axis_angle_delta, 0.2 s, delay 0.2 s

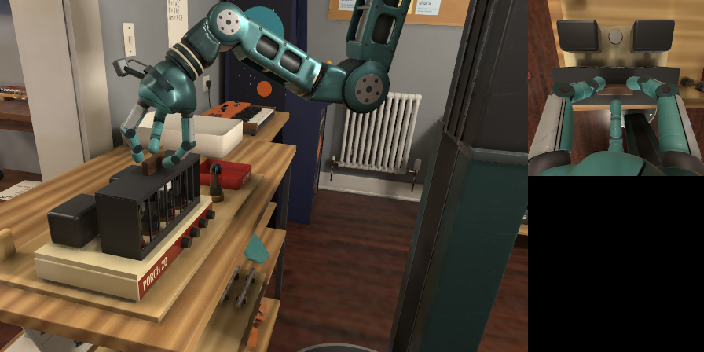R 457 165 1007, 30 -2 -95, -54 -83 -15, 38, tips 0 -27 153, 24 14 152, -24 14 152. Base. Camera 162 743 1223, 16 -92 -37, -98 -19 5

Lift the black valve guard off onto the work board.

position: 0.1 0.0 -0.6; rotation: -0.18 0.92 0.34 0.5; gripper: 2.7; thumb: 0.0 0.2 0.0; index: -0.7 -0.4 0.1; middle: 0.7 -0.4 0.1
base: 0.0 0.0 0.0
